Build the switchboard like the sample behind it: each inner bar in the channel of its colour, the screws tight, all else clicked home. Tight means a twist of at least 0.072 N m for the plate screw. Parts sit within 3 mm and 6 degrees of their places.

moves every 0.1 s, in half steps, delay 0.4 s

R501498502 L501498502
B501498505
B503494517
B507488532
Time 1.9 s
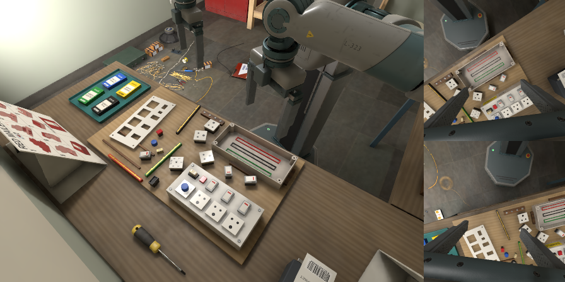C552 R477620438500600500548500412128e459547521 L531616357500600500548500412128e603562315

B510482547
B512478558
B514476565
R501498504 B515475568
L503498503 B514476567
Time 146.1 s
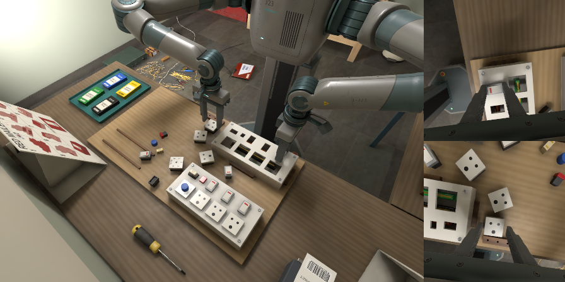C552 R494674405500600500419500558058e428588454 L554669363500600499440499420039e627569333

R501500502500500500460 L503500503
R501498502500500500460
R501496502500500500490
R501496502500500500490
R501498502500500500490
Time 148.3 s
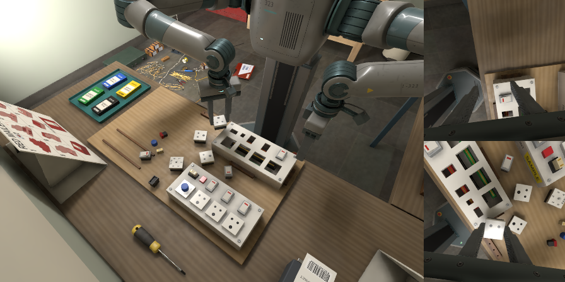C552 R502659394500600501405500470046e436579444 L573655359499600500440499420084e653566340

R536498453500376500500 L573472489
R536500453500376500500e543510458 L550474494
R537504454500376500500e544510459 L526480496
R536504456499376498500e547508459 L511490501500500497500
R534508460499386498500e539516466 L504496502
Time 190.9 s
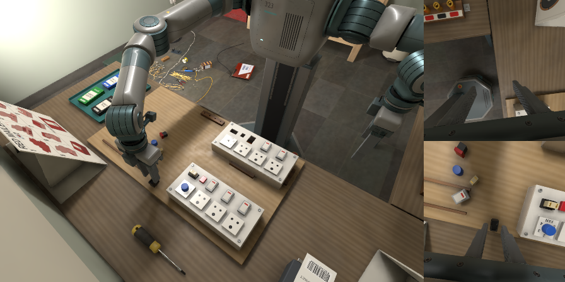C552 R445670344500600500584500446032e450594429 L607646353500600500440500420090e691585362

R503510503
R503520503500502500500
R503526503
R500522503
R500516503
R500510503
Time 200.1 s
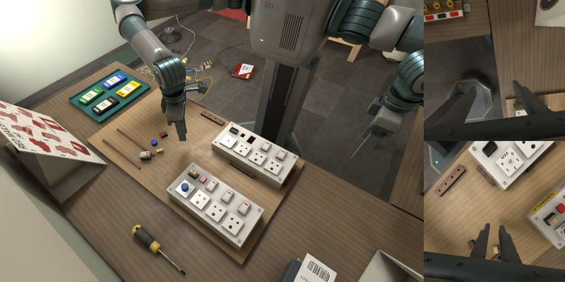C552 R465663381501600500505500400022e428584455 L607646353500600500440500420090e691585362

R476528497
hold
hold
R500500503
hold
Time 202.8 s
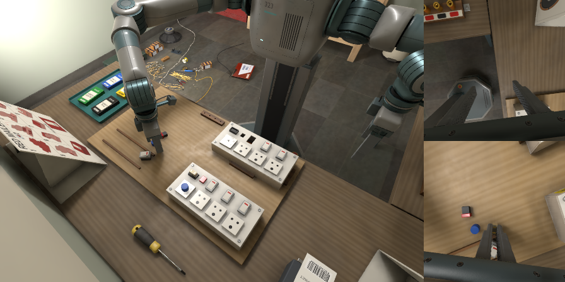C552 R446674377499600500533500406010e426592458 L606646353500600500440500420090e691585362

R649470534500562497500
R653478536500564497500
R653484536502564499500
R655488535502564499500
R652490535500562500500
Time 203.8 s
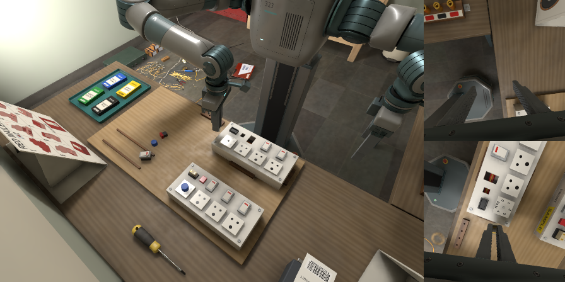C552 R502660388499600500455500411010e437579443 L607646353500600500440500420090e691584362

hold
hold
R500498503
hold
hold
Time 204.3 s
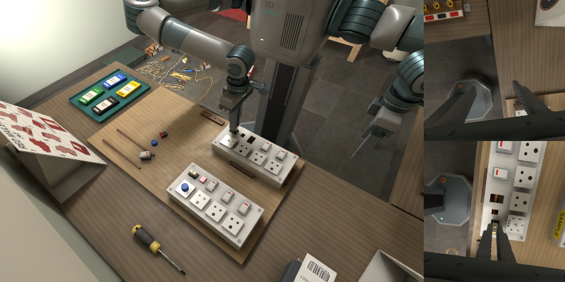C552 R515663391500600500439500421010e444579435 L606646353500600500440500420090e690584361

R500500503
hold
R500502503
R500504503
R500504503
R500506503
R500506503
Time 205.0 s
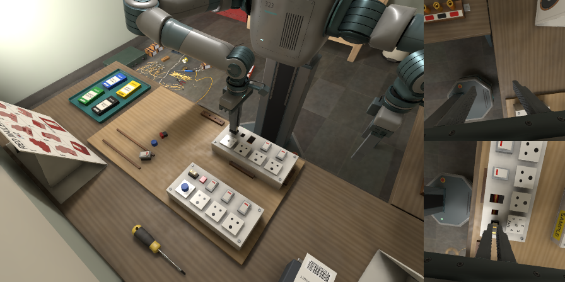C552 R515663391500600500439500421010e444580435 L607646353500600500440500420090e691584362

R500506503
R500504503
hold
hold
R500504503
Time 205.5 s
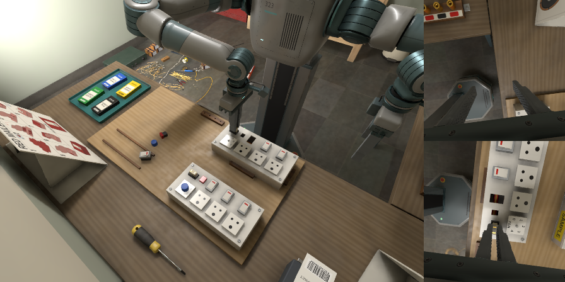C552 R515665391500600500439500421010e444581435 L607646353500600500440500420090e691584362

R500510503
R500516503
R500524503
R500530503499498498500
R500536503
R500538503
R500536503
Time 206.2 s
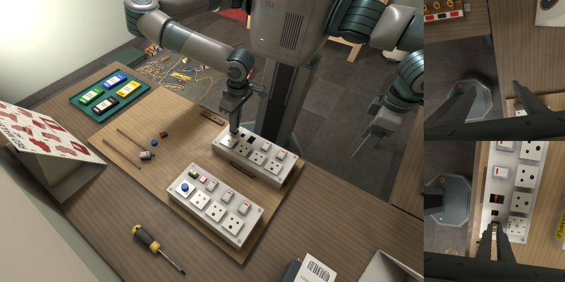C552 R515666391500600500439500421010e444581435 L607646353500600500440500420090e691584362

R500526503
R500516503502500499500
R500508503
R500502503
R500500503
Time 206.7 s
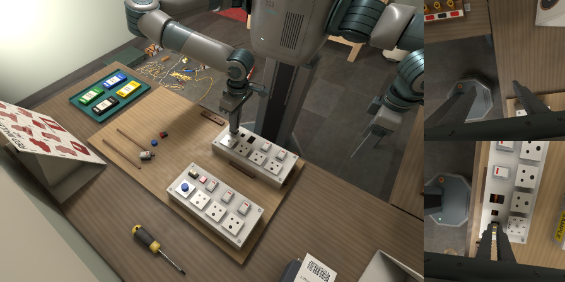C552 R515666391500600499440499420010e444582435 L607646353500600500440500420090e690584361

hold
hold
R500500503500500500510
R500500503500500500506
R500496503
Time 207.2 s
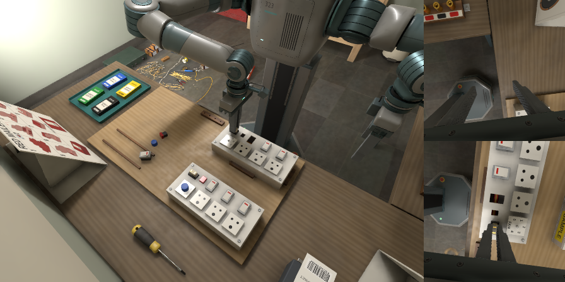C552 R515666391500600500439500420010e444582435 L607646352500600500440500420090e691585362

R500478503
R493462504
R455462500
R411476498
R370492497
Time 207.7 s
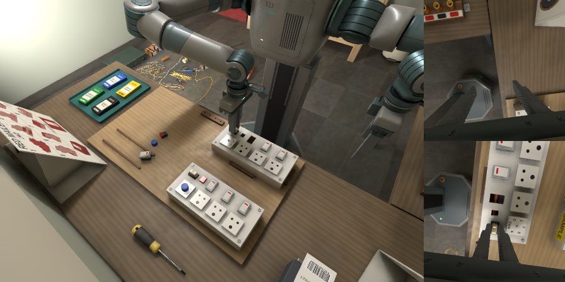C552 R515666391500600500439500420016e444582435 L607646353500600500440500420090e691584362

R350500495500500500518e430504587
R342504495e436504588
R340506493
R340510493
R339514495498502501500
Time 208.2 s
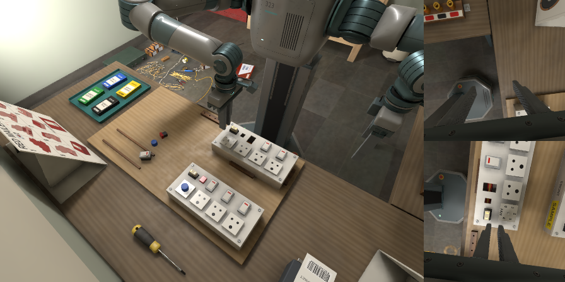C552 R503660390500600500439500420016e437579443 L607646353500600500440500420090e691584362

R339522495
R342526495
R360534495
R383540496
R419542499
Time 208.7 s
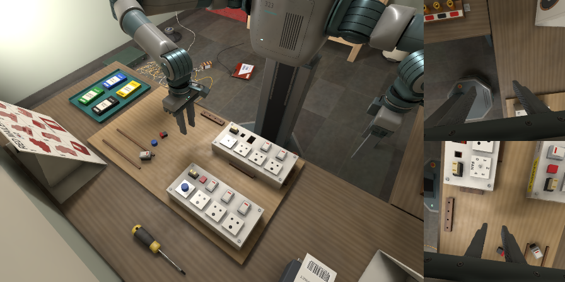C552 R469662388500600500439500420034e425581460 L607646353500600500440500420090e691585362

R451538498
R477526501
R490512501
hold
hold
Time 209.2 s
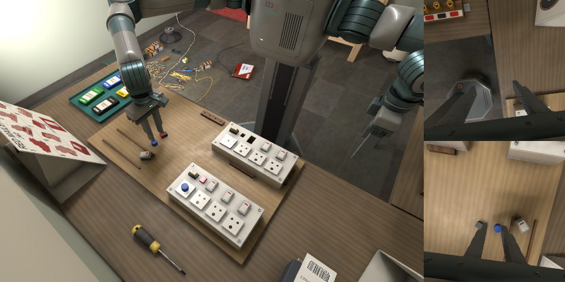C552 R441670387501600500439501421034e421588469 L606646353500600500440500420090e691585362

hold
hold
hold
R503498503
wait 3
R500512503
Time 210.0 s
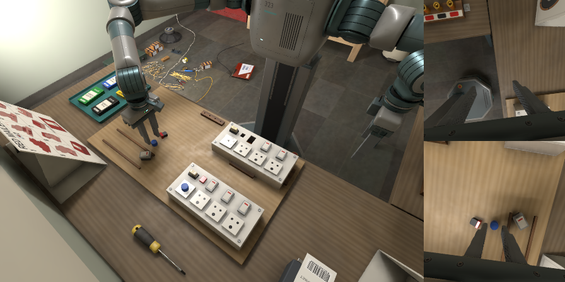C552 R438673387500600500439500421034e421590469 L606646353500600500440500420090e691585362

R501522502e503510492
R500528503e503510492
R500524503
R500518503
R500510503
R500506503
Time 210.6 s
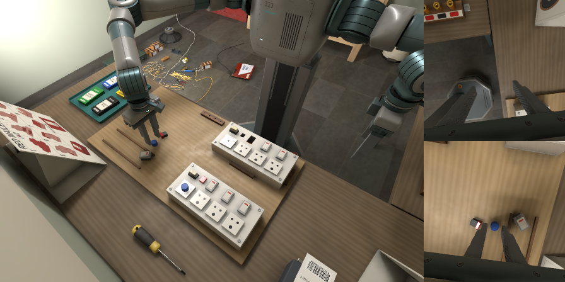C552 R438675387500600500439500421034e421590469 L607646353500600500440500420090e691585362

hold
hold
R500500500500500500466
hold
hold
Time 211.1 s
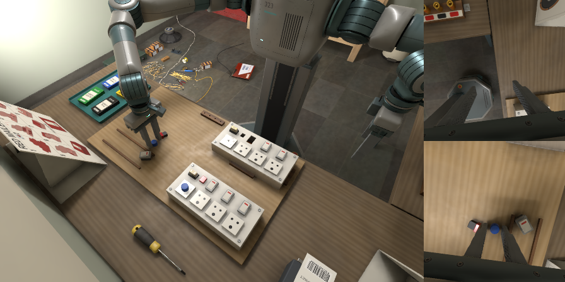C552 R438679387500600500439500421034e421592468 L606646353500600500440500420090e691585362

R500498503
R500496503
R500478503
R504458502
R527436500
R558426497
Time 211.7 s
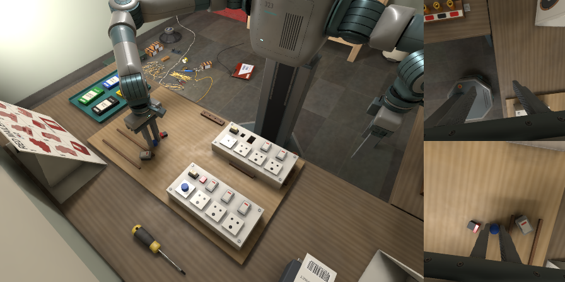C552 R438679387500600500439500421022e421592468 L607646353500600500440500420090e691585362

R597430492
R626444489
R644460486
R653470484e542474426
R654478485
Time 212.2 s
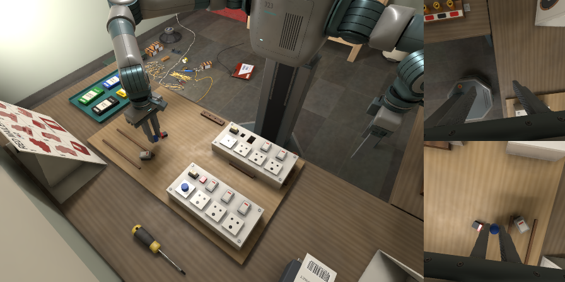C552 R442670386500600499439499421022e421587468 L606646353500600500440500420090e691585362

R654484485
R655490487
R653492486
R640494487
R620498488
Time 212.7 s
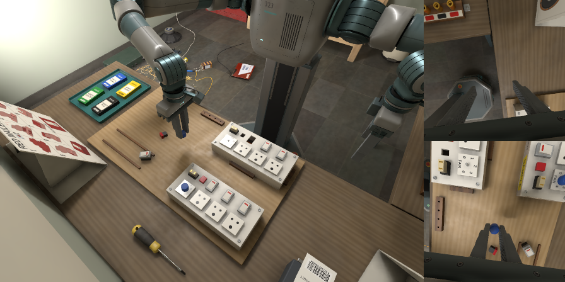C552 R472661382499600500439499421022e429581455 L607646353500600500440500420090e691585362

R585508495
R551514498
R524512500
hold
hold
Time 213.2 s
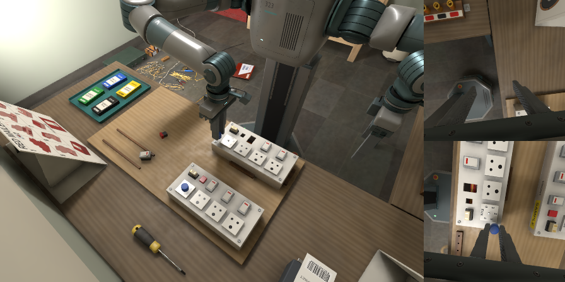C552 R502660379499600500439500421022e442579437 L607646353500600500440500420090e691585362

hold
hold
R501498502
R501500502
R500502503
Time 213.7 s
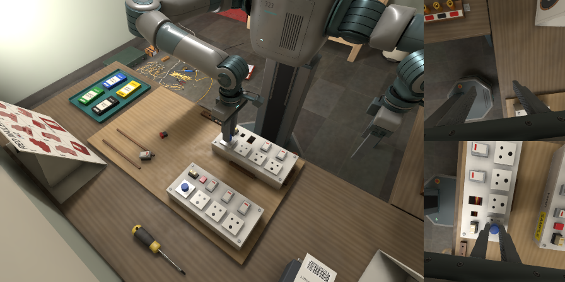C552 R509662378500600500439500421022e446581433 L606646353500600500440500420090e691584362

hold
R500502503
R500504503
R500506503
R500506503
R500506503
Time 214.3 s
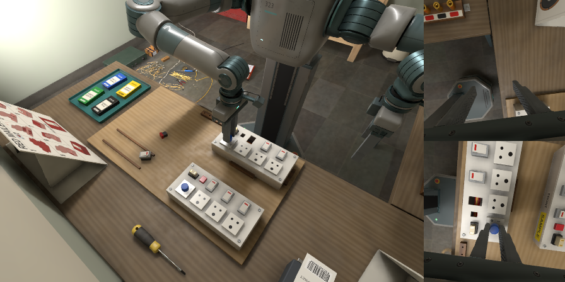C552 R509663378500600500439500421022e446581433 L607646353500600500440500420090e691584362

R500508503
R500510503
hold
hold
hold
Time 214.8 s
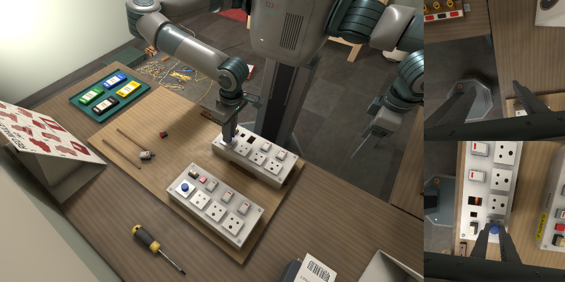C552 R509663378500600500439500421022e446582433 L607646353500600500440500420090e691584362

hold
R500504503
R500508503
R500516503e505504496
R500524503e505508496
R500532503e503520495
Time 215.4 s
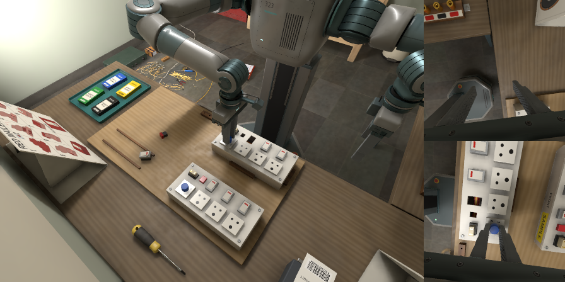C552 R509665378500600500439500421022e446583433 L607646353500600500440500420090e691584362

R501536502e503524495
R501538502
R501536502
R500526503
R500514503
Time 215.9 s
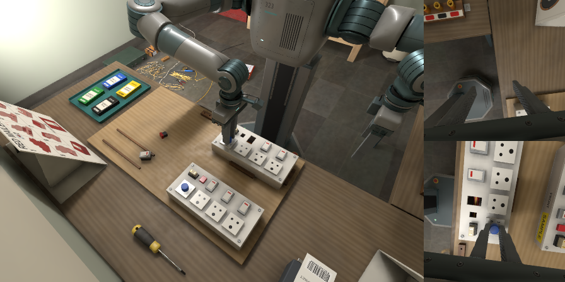C552 R509665378500600499439499421022e446582433 L607645353500600500440500420090e690585362

R500506503
R501500504
hold
hold
hold
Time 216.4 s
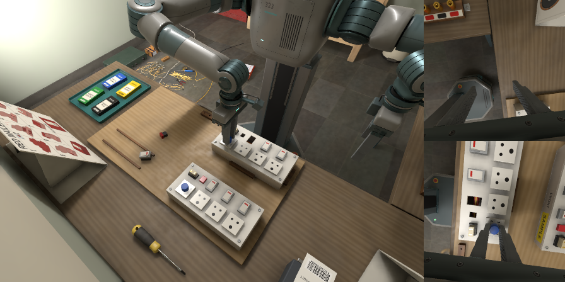C552 R509665378499600500439499421022e446582433 L607646353500600500440500420090e690585361

R501500502502498499510
R501500502502498499506
R500498503
hold
R500486503
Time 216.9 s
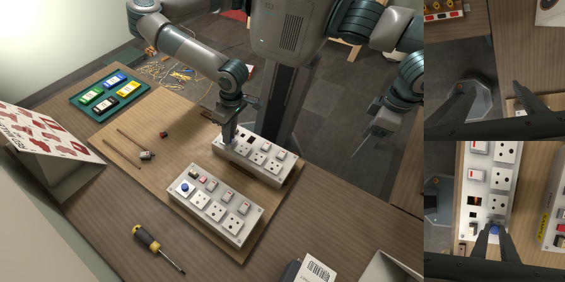C552 R509665378500600500439499421028e446582433 L607646353500600500440500420090e691585362

R500468503
R476458500500496500500
R435462496500484500500
R393476493500472500500
R360488489500464500500
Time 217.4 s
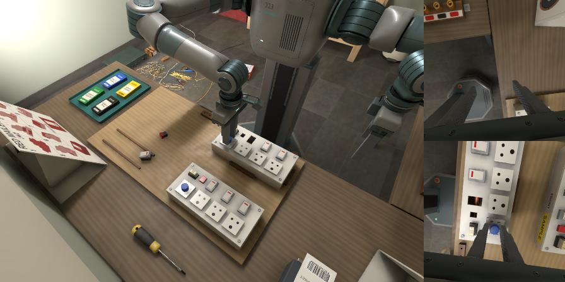C552 R509664378500600500440500420028e446582433 L607646353500600500440500420090e691585362

R346496488500460500508
R341500488500460500500
R341504488498460501500e458512552
R342508486498458501500
R342514486498458501500
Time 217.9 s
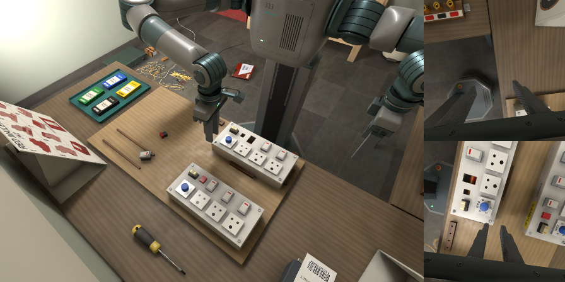C552 R491658376500600500453500412033e439580440 L606646353500600500440500420090e691585362

R341520488498458501500
R352526488498462501500
R369532490498466501500
R398536493498472501500
R432536495498482501500
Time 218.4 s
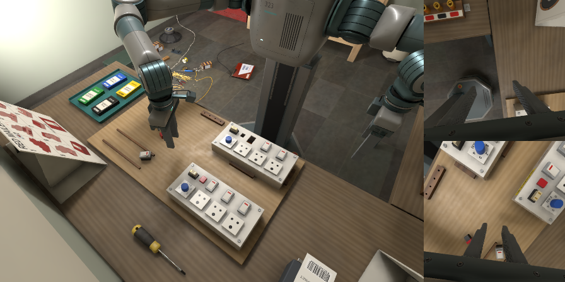C552 R458660373501600500482501402036e430583452 L607646353500600500440500420090e691585362

R462530499500490503500
hold
hold
hold
hold
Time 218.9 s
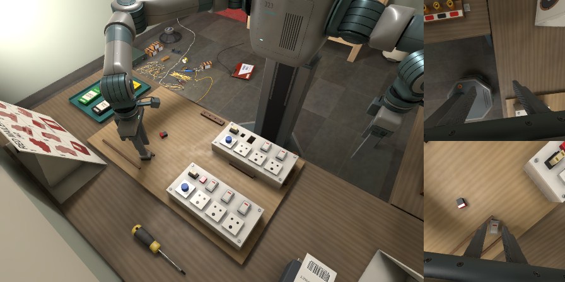C552 R434668371501600500503500400036e428589455 L606646353500600500440500420090e691585362

R500514503
R500526503499498498500
R500532503
R500526503
R500518503498500501500
R500512503
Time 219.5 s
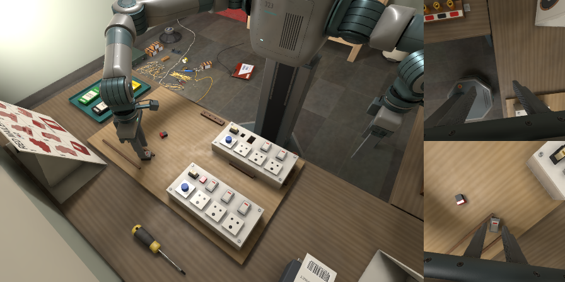C552 R433670370500600500504500400036e428590455 L607646353500600500440500420090e691585362

R500506503
hold
hold
R501500502500500500464
hold
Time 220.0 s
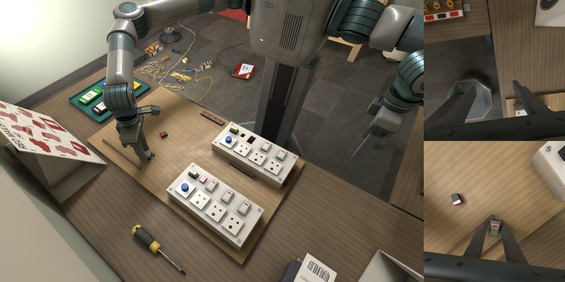C552 R433675370500600500505500400036e428594455 L606646353500600500440500420090e691585362

hold
hold
R500496503
R500478503
R505456503499498498500
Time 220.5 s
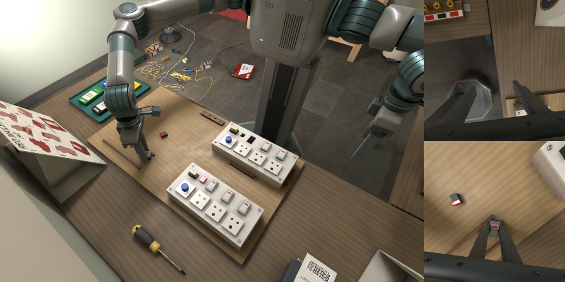C552 R433676370500600500505500400024e428594455 L607646353500600500440500420090e691585362

R533434508500492500500
R569424512500482500500
R610428513500472500500e508454491
R636440516502466499500e514458483
R652456519502462499500
R657466522502460499500
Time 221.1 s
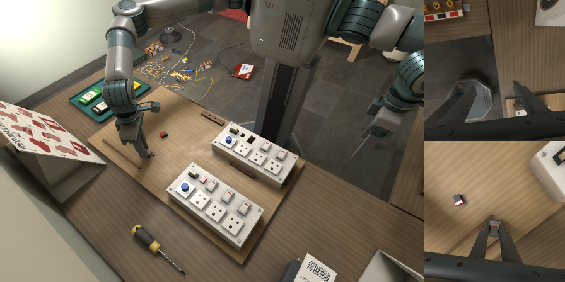C552 R434670371500600500506500400024e428591455 L606646353500600500440500420090e691585362

R660474522502458499500
R662478521500458497500
R662482521500458497500
R662486521502458499500
R662490521500458500500e561486431
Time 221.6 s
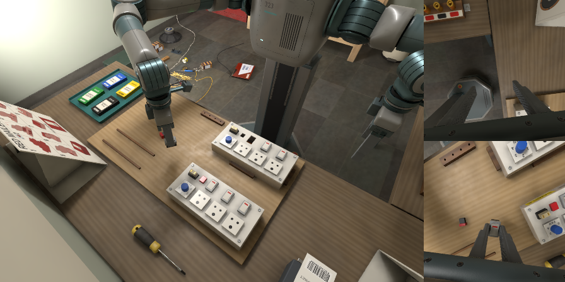C552 R462658373499600500530500405024e430582452 L607646353500600500440500420090e691585362

R663492523500458500500
R663496523499458498500
R657500522500460497500
R629516517500466497500
R597532514502476499500
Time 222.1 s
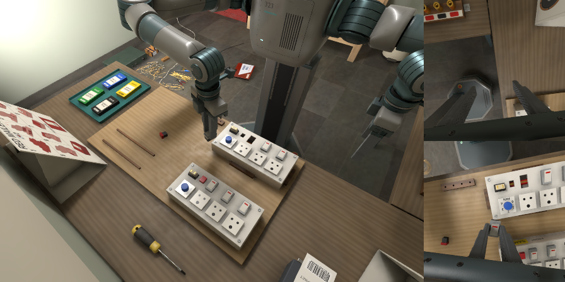C552 R497655377499600500558500418024e440579440 L607646353500600500440500420090e691585362

R556544510500486500500
R527546506
R507532505
hold
hold
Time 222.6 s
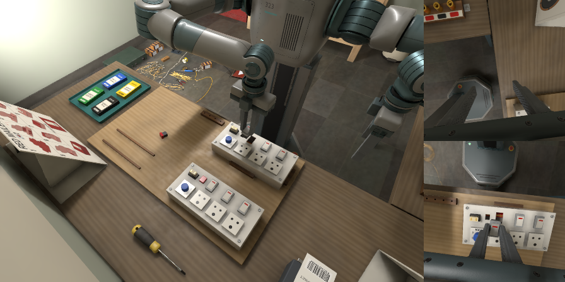C552 R527657380500600500578500437024e455580425 L607646353500600500440500420090e690585362

hold
hold
R498500501500498500500
hold
R498502501
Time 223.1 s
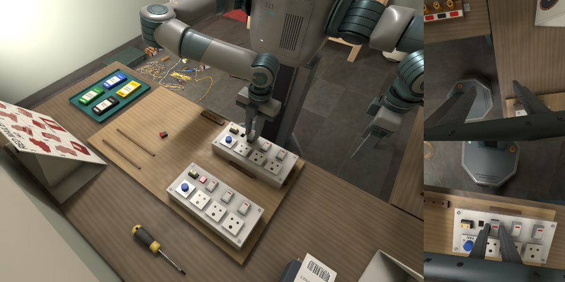C552 R530663381500600500579500439024e458584423 L606646353500600500440500420090e690585361

R500502503
R500504503
R500506503
R498508504
R500512503
